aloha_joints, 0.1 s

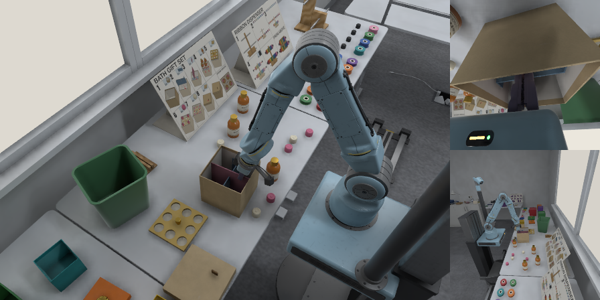R joints -7 28 11 139 -87 9 94, 421 95 141, 21 2 -98, -8 100 0, 2. Torso joints 583. Base. Camera 101 717 1093, 34 -55 -76, -85 -53 1
[-0.114, 0.492, 0.197, 2.432, -1.525, 0.156, 1.633, 0.02, 0.583, 0.000, 0.000, 0.000]

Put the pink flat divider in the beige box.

[-0.070, 0.548, 0.251, 2.439, -1.886, 0.206, 1.966, 0.00, 0.583, 0.000, 0.000, 0.000]
